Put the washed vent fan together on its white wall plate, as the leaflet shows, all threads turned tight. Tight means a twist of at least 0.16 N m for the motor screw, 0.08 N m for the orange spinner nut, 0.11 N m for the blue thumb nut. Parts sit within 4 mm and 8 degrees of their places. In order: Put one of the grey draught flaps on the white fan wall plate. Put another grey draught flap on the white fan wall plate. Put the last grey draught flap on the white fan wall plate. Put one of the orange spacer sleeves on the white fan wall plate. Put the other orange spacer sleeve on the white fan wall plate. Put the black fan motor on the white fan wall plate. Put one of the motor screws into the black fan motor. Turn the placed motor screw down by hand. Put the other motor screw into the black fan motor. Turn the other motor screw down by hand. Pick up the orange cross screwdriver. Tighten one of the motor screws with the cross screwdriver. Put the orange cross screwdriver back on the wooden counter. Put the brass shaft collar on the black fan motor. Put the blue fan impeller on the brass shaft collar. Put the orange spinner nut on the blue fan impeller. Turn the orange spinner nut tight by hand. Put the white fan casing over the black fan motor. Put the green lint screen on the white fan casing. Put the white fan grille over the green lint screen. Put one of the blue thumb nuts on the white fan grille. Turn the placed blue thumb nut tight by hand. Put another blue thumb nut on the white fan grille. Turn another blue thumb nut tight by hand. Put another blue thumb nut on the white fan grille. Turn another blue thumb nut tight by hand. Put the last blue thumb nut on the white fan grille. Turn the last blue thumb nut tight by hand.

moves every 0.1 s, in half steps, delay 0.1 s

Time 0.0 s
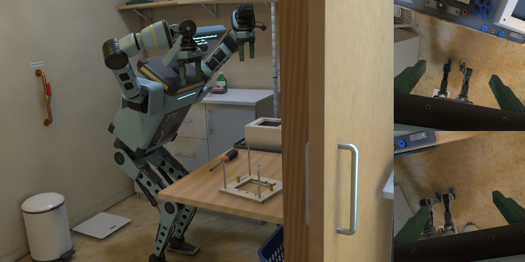C514 R490560683500600500451499413110e415524680 L555547755500600499450500414110e547529823

hold
R500494500 L500494500
R498480500e496478507 L498480500e494480501
R499464502e495458512 L496462501e492462502
R499450502500500498500e495448514 L497450503500500498500e488452501
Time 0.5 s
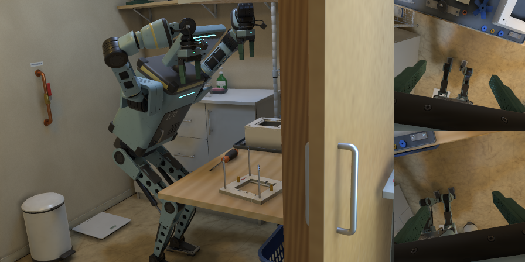C514 R489557683500600500451500413110e415523680 L554543755500600499450500414110e546527823

R500446500e499450513 L500446502e484454494
R500450498e501454510 L502450500e486456495
R500456500e500456508 L501456498e489458497
R502460500e501456506 L501462498e491460498
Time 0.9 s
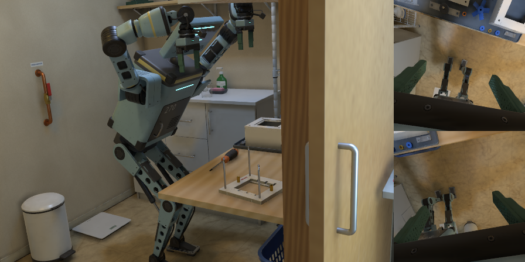C514 R489546683500600500451500413110e414512683 L554532755501600499450500414110e543517822

R502466500e501458504 L502466500e494460501
R502482500e500468500 L502482500e501470504
R502496500500500502500 L502496500500500502500e503488503
L502502500
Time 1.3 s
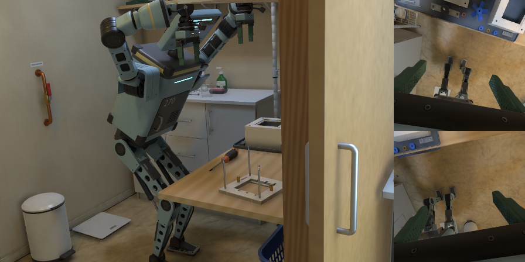C514 R490540683500600500451500413110e414503684 L554527755501600499450500414110e542509822

hold
hold
hold
R498498499
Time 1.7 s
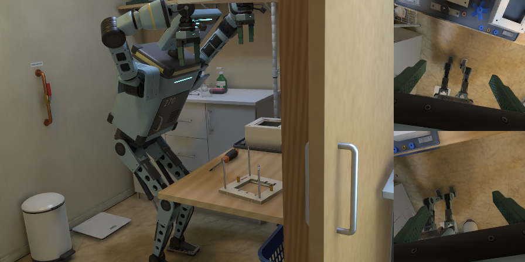C514 R490540683499600500451500413110e415503684 L554527755500600500450500414110e542509822

R497500497
R492500492498502500500
R484500486496506499500
R474500480496508499500e474502505
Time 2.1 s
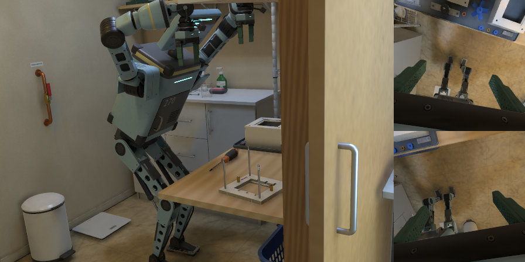C514 R488540681500600498449498414110e413504683 L555527755500600500450500414110e542509822

R466500474496510499500e469502506
R462500471496512499500e464504505
R454504466496512499500e457508503
R449508461496514499500e453512504
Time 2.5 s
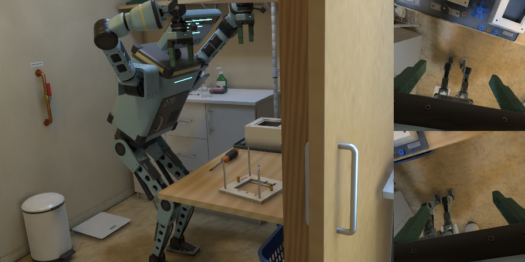C514 R481540676500600496443496418110e407504684 L554527755500600500450500414110e542509822

R443510461496516499500e450516505
R436514461496516501500e445520504
R432518462498516500500e443524504
R433524464498516500500e443528502
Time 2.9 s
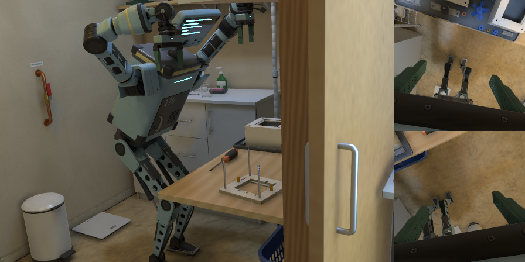C514 R466544667500600493433495426110e393509685 L554527755500600500450500414110e542509822

R431530466500516500500e441534503
R432536470500514500500e443540502
R436542475502512500500e446546499
R441548480502510500500e450548498
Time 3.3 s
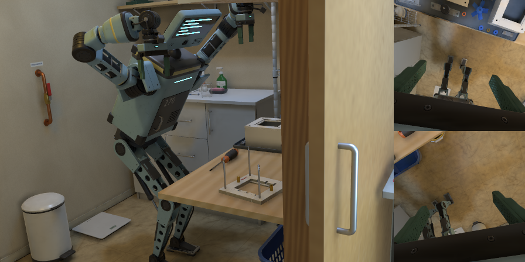C514 R453550661500600493426495433110e383515685 L555527755500600500450500414110e542509822

R448552482504508499500
R455556487504506501500
R463558493504504501500e467554492
R470558497504502501500e472558489
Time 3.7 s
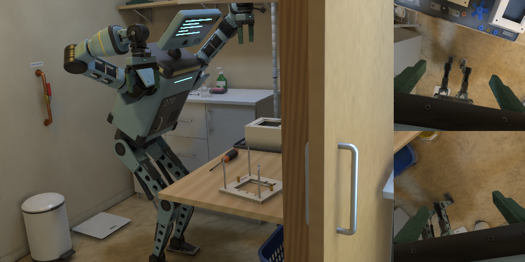C514 R442563657501600496422498437110e371530684 L554527755500600500450500414110e542509822

R480558501506500500500e480558487
R489558505506496500500e486556485
R496554507504494501500e490554484
R500550508502494501500e497550482
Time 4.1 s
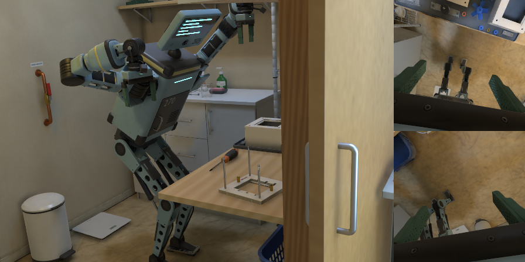C514 R439576658501600500424501435110e368542681 L554527755500600500450500414110e542509822

R505546511502492501500e500546484
R509542512502490500500e502542485
R512538514500490500500e506540484
R514532513500492500500e510536483
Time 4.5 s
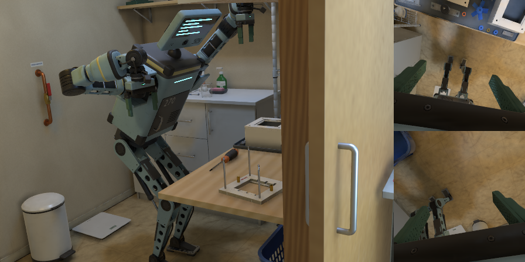C514 R440585661501600501428502431110e368551678 L554527755500600500450500414110e542509822

R516528513500492500500e511528485
R515522511498490500500e511522487
R511518510498492500500e512520489
R510514508498494500500e508514492 L500500500
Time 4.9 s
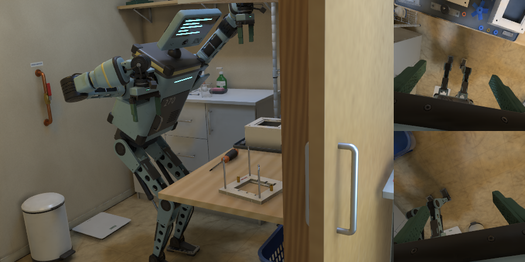C514 R443590663500600501432501426110e370556675 L555527755500600500450500414110e542509822

R510512506500494500500e508512492
R508510506
R505506503498498500500
R500502502498498500500
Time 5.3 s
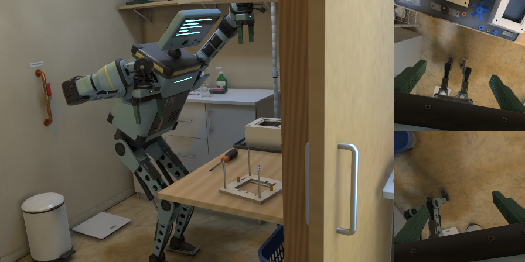C514 R445592664500600500435500424110e371559674 L555527755500600500450500414110e542509822

hold
R500500500
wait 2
L518526514500492500460
L538554527500482500460
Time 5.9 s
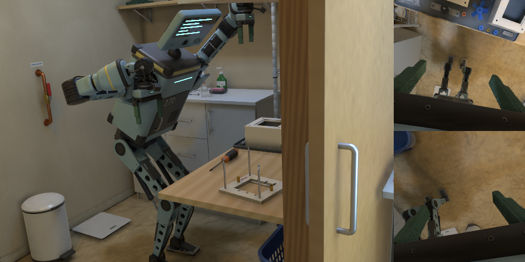C514 R445592664500600500435500424110e371558674 L555527755500600500450500414110e542509822

L556578541500472500460
L562586548500462500460
L565594552500454500460e543534570
L564594550500450500462e535536565
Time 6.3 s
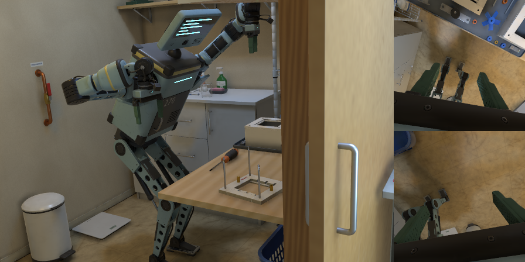C514 R445592664500600500435500424110e371558674 L565542763500600500468500405059e551515833

L564594550500446500500e529536559
L566596549500444500500e526538553
L566592549500442500500
L565592552500440500500
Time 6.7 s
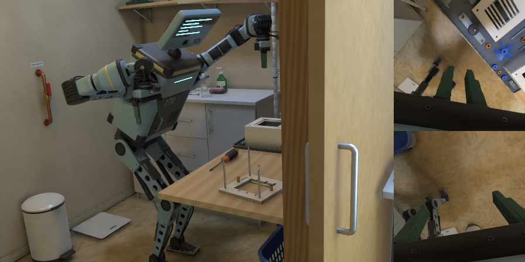C514 R445592664500600500435500424110e371558674 L581565775500600500512500401021e559525849

L564594550500440500500
L564594550500440500500
L564594550500442498500e514536530
L564596550500444498500e511536528
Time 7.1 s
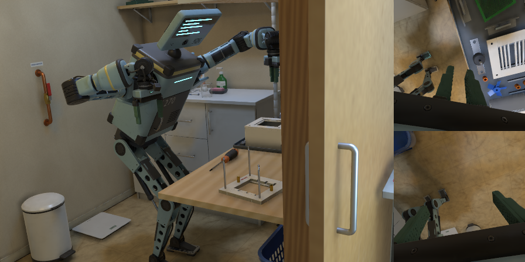C514 R445592664500600500435500424110e371558674 L593582784500600500550500413021e562532855

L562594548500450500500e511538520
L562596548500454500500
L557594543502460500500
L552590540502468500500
